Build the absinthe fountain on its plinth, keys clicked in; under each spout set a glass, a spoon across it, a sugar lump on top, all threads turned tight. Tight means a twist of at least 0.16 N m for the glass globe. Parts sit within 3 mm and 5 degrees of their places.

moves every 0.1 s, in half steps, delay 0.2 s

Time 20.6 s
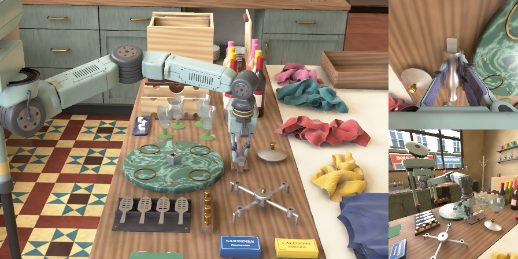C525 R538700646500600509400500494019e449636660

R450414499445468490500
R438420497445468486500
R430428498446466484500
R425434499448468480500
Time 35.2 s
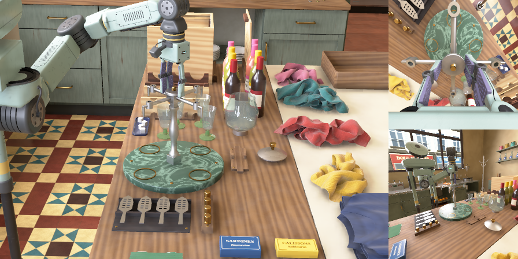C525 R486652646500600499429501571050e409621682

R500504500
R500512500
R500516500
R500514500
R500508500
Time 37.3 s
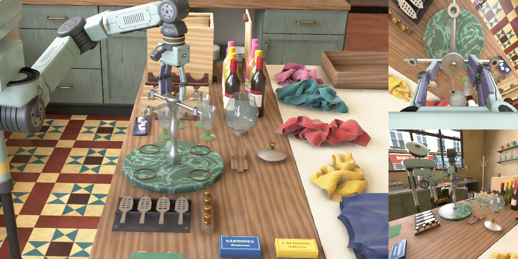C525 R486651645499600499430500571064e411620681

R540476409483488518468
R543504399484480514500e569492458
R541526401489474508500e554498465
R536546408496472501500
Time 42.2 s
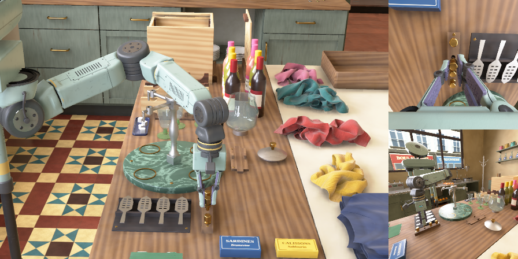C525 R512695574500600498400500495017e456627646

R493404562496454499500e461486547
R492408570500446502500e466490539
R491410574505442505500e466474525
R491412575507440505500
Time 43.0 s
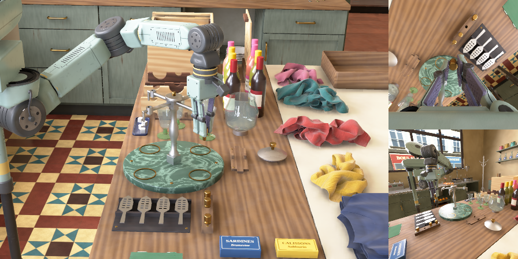C525 R508656602500600500431500428017e439613659

R484458597500446500500
R482474592500452500500
R484490570500466500500
R489500547500478498500
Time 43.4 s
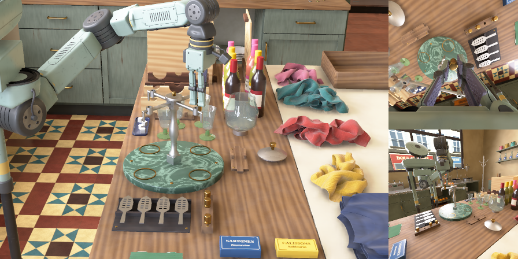C525 R504646622500600500464500407017e430611666

R497504520
R499502506502498500500
hold
hold
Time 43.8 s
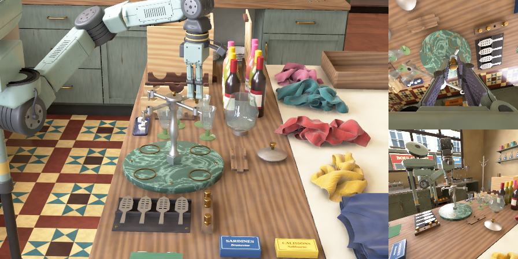C525 R503646629500600500474500403017e426611669

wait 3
R500510500
R502518500498500500500
R502522500
R500520500
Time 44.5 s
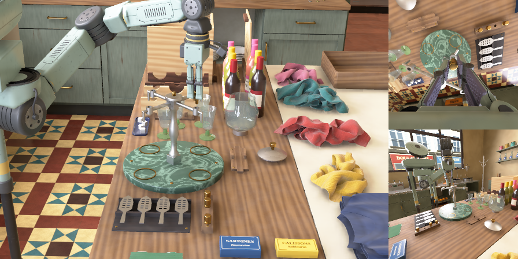C525 R503648629500600500474500404017e426612669

R500512498
R500506500
hold
hold
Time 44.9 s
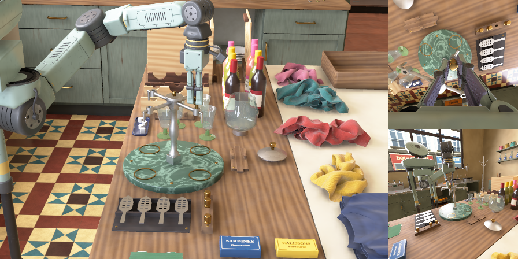C525 R503651629500600500474500403017e426613670

R500504500
R500510500
R500516500
R500522500
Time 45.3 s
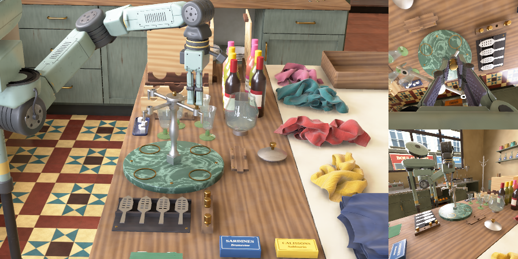C525 R503651629500600500474500404017e426614670

R500520500
R500518502
hold
R500512502
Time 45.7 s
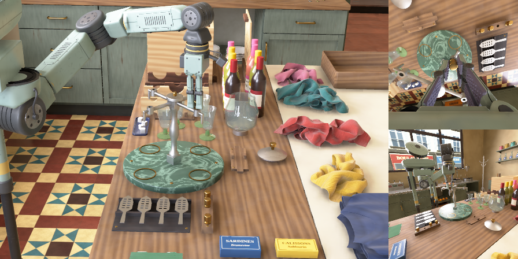C525 R503654628501600500474500404017e426615671

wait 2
R499506504
R499500504
R498494502
R498488500
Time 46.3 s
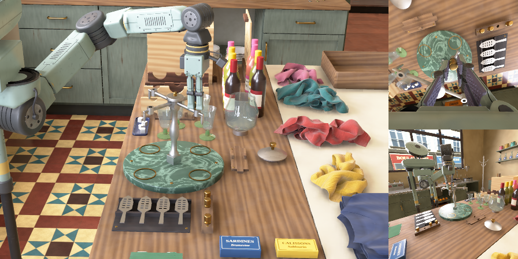C525 R503654628501600499474500404016e426615671

hold
hold
hold
R502502500
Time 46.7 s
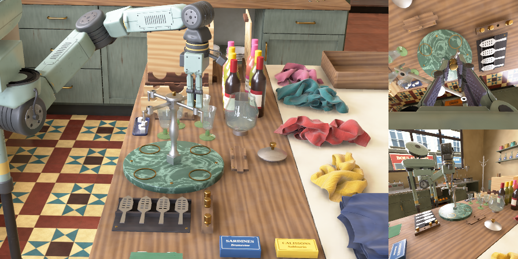C525 R503653629500600500474500403016e426614670

R500504500500500500513
R500506500
hold
hold
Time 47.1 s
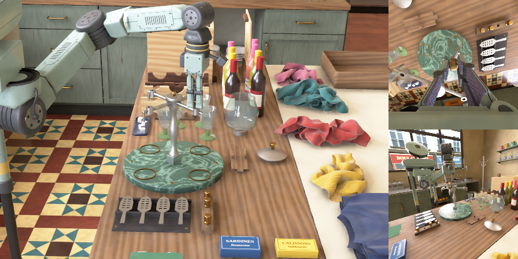C525 R503654629500600500474500404024e426614670

hold
hold
hold
hold
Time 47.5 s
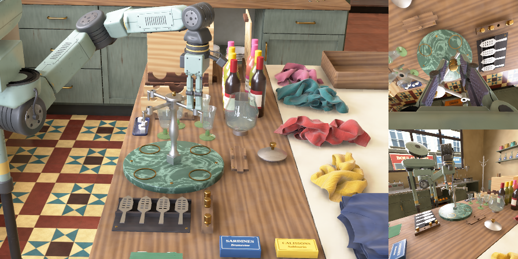C525 R503654629500600500474500403030e426614671

R500486500
R500470498500498500500
R501458494500484502500
R504456488501466504500
R510462471501452510500
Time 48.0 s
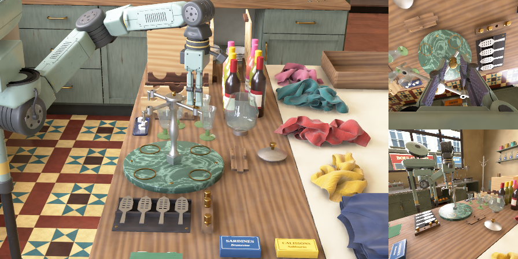C525 R503649628499600500478499402030e426612669

R517476452502442516500e550484451
R524498435499438518500e566508453
R525520425497436520503
R523544425496434516500
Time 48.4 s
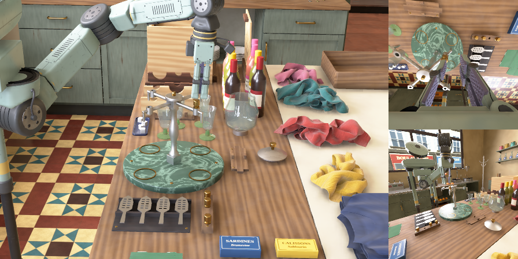C525 R506643619490599498517500401030e435609660

R521560428497436510500
R517578436497434504500e522534501
R516590444500434498500e516544514
R511600455505434493500e511550522
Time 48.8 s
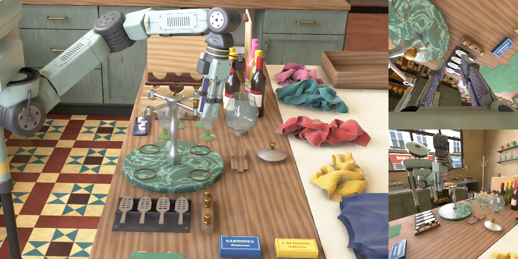C525 R511655604484598489560501420033e443613655

R506604460509434491500e507544521
R501606468513436492500e510544516
R500604474515438492500e513540508
R499600480515440492500e514530498
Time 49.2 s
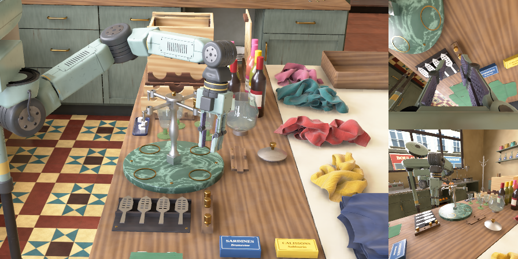C525 R512677595494599491590501457033e446623658

R496594485513444494500
R497566493508460497500
R498542498504474501500
R500518498500486500500
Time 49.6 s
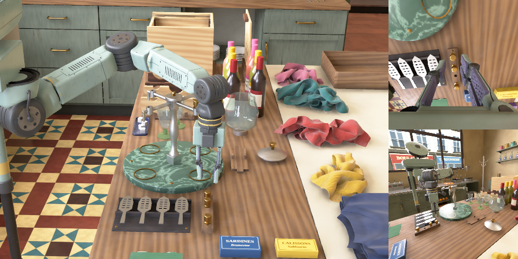C525 R512696592500600500600500494033e449627657

R500506500500496500500
hold
hold
hold
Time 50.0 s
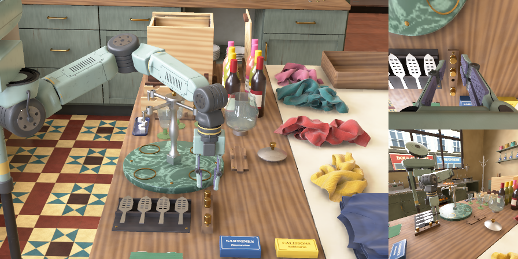C525 R512699592500600500600500499033e450628657

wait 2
R500516498
R500534498
R500544498
R500540500
R498524500
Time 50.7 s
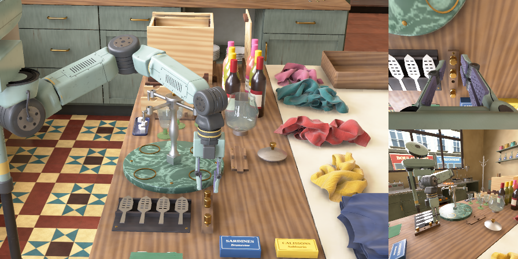C525 R512703592500600500600500499033e450630657

R500508500
hold
R500500500500498500467
hold
hold
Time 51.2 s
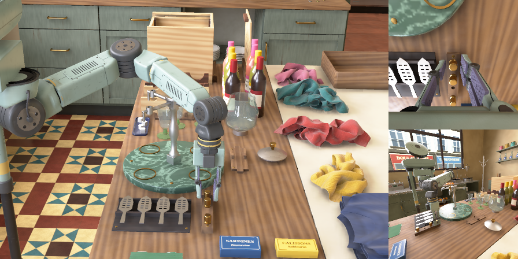C525 R512707592500600500600500499033e451632657

hold
hold
hold
hold
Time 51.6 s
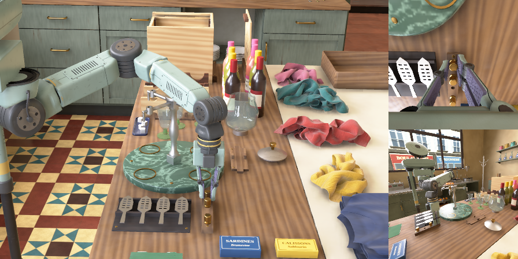C525 R512707592500600500600500500017e451632657

hold
hold
hold
R500488500
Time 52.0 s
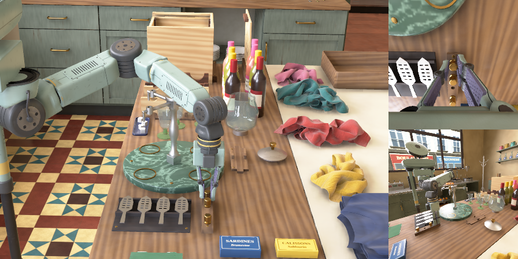C525 R512707592500600500600500500016e451632657

R502472502500502500500
R508446511502506498500
R517428523504512499500
R525414536506518499500
R529414549506524501500
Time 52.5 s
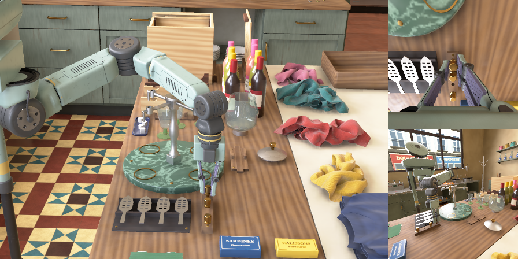C525 R513699593500600501600500497016e449627657

R530414559506528501500
R525416562504528501500
R518418567502530498500
R514418573500530500500
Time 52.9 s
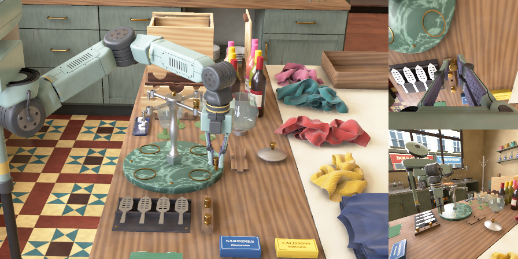C525 R519681604501600505598500479016e446621656

R505420578498530500500
R497426576498530502500
R486430581498530502500
R478434582495530503500
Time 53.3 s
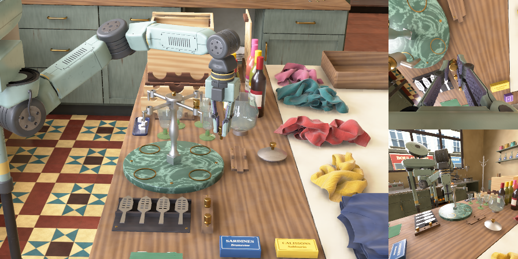C525 R521664619502600503591500459016e440616660

R467442586495530503500
R461450589497528504500
R456462591500524502500
R454472590500520502500e452504535
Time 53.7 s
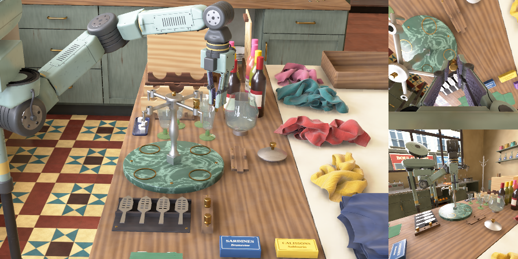C525 R515651637501600500580499440016e432614666

R457486587500514502500
R462496581502508500500
R473502561502504500500
R482502538
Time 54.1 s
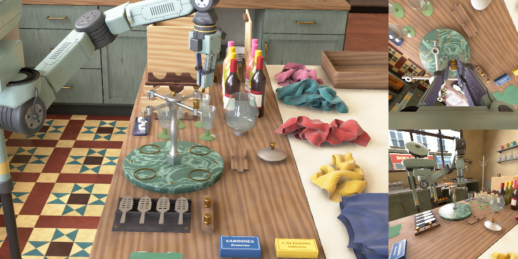C525 R506646656500600499571500430016e421615673

R493502517
R497502506
hold
hold
